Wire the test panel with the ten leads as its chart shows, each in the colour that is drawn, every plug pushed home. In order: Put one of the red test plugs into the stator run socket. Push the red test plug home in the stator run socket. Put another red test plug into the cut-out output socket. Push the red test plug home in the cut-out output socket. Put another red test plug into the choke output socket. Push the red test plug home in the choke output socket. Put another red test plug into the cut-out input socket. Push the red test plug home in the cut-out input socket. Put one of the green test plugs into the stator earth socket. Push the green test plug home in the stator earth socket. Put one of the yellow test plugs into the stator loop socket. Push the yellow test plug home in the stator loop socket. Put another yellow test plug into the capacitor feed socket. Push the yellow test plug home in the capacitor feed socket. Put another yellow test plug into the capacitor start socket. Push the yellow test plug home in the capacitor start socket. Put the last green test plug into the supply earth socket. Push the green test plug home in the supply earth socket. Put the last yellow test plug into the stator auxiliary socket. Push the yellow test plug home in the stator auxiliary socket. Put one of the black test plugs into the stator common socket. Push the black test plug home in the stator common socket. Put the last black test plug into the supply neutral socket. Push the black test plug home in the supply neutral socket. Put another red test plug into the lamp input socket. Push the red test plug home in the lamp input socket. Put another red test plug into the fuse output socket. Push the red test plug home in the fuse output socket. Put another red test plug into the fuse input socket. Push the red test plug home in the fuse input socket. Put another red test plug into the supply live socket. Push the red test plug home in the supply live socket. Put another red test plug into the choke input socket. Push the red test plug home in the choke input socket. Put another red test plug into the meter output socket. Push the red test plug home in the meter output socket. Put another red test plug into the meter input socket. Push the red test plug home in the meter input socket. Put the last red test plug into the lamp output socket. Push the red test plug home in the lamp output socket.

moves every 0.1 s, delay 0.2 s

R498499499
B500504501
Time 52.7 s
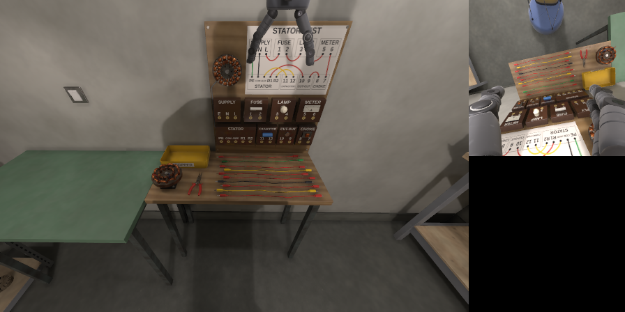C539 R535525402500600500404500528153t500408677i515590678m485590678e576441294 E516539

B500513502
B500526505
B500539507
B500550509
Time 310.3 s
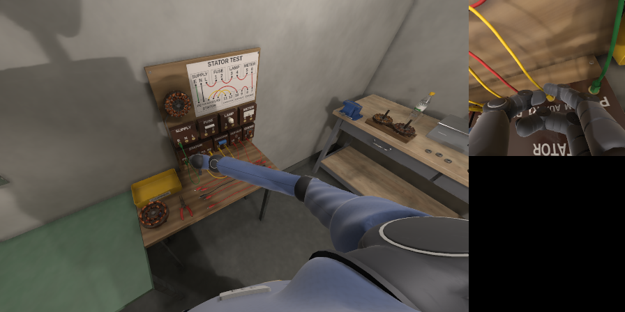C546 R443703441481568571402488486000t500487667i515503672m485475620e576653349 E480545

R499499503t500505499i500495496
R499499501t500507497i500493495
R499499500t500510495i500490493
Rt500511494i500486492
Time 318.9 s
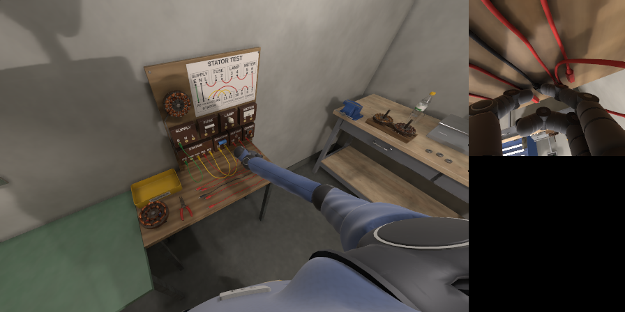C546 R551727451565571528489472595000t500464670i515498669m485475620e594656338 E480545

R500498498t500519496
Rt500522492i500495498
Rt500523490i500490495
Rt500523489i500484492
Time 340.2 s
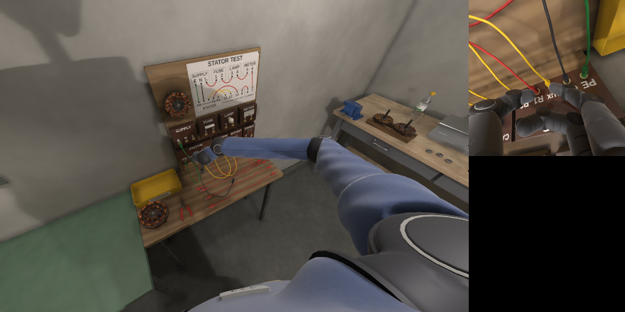C546 R449694435473570566404475487004t500467670i515512676m485475620e587617371 E480545

R531494468500507500500t500501500e524506487
R529501456500510500500e519517483
R529506454500512500500e514524480
R529513456499514501500e510532476
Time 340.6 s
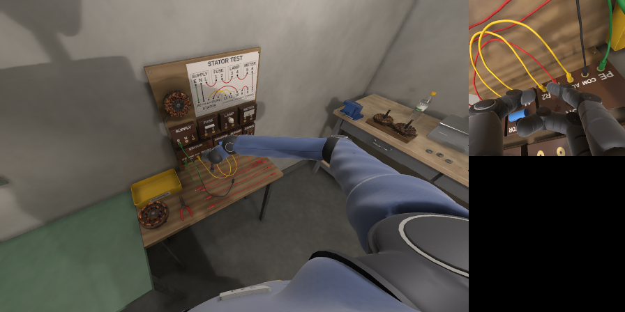C546 R464690431477570568403475493001t500468670i515509676m485475620e600616367 E480545

R529518460500515501500
R528520465500515500500e503540470
R525520468500514500500e501543465
R524521471500514500500e501545461
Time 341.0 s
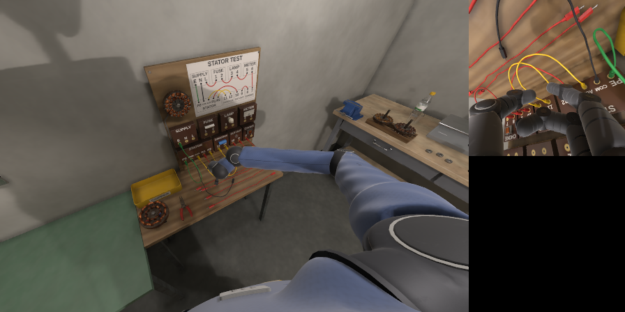C546 R479696412490570571405473513000t500469670i515508677m485475620e606631355 E480545

R526527470500515500500
R525531476500515500500
R517536494500512500500
R508534514501508500500
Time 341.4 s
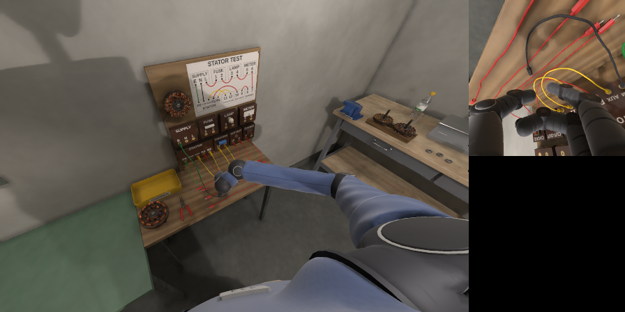C546 R489704402501571571409472529000t500469670i515508677m485475620e608645342 E480545

R503524530
R502513534499502500500
R502505531499501500500
R502501523
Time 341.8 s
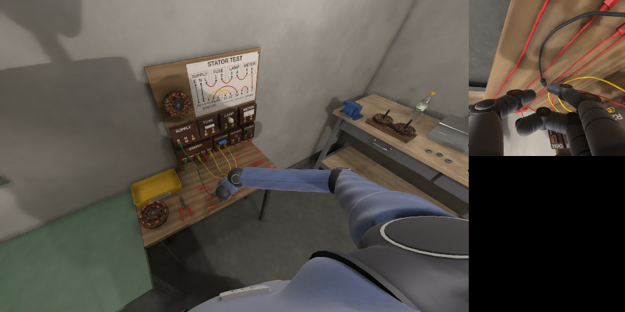C546 R494718406510570571413472540000t500469670i515508677m485475620e605638351 E480545

R501498516e497482515
R500499509
R499499504
hold
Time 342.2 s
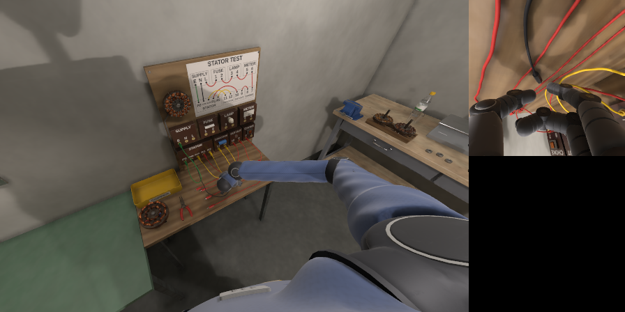C546 R495720418511570570413472541000t500469670i515508677m485475620e603630357 E480545

hold
hold
Rt500494500i500491494
hold
Ri500492494
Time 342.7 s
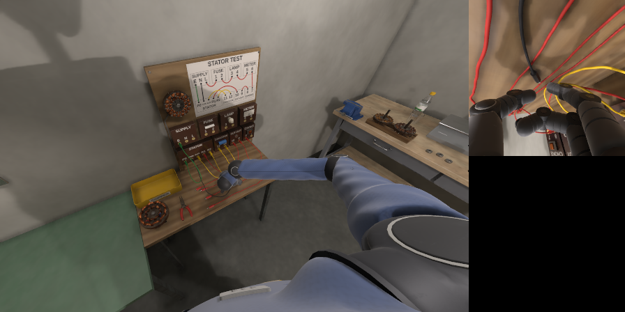C546 R495720418510570570413472541000t500469670i515508677m485475620e603630357 E480545

Ri500496497
hold
hold
hold
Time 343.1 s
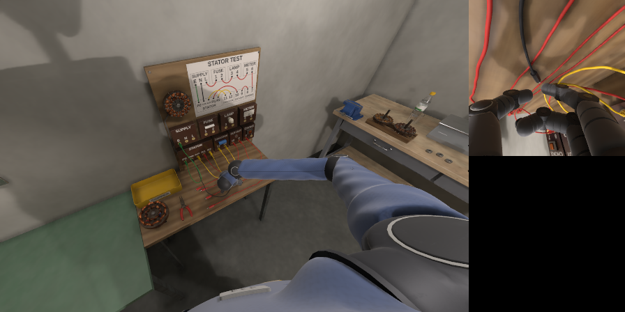C546 R495720418510570570413472541001t500463670i515498669m485475620e603630357 E480545

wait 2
R500507498
R501515498
R501516499
R500512499
R499506498
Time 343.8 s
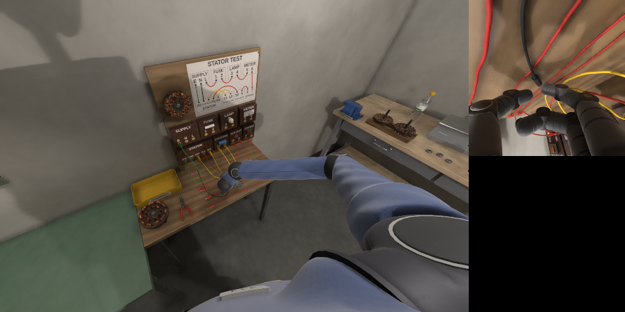C546 R495724418511570570413472541001t500463670i515498669m485475620e602629359 E480545

hold
Rt500501499
Rt500502498
Rt500501500
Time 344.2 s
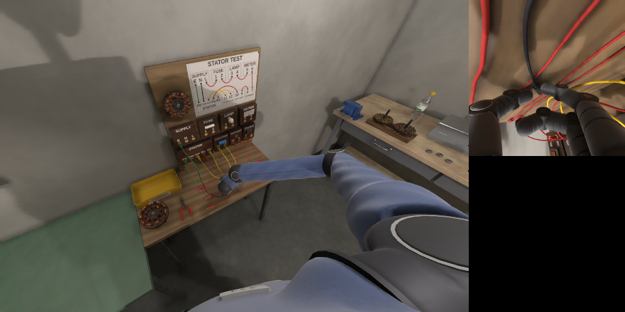C546 R495727418511570570413472541001t500463669i515498669m485475620e601627360 E480545

Rt500512499i500499499
Rt500516502
Rt500516501i500499499
Rt500517499
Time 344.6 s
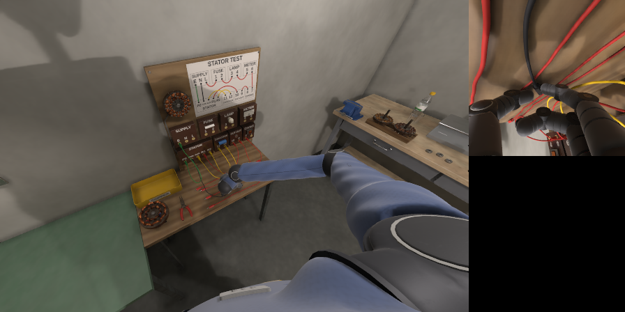C546 R495727418510570570413472541000t500467669i515498669m485475620e601627361 E480545

Rt500520495
R500499499t500523491i500494497
Rt500523490i500488494
Rt500523489i500484492
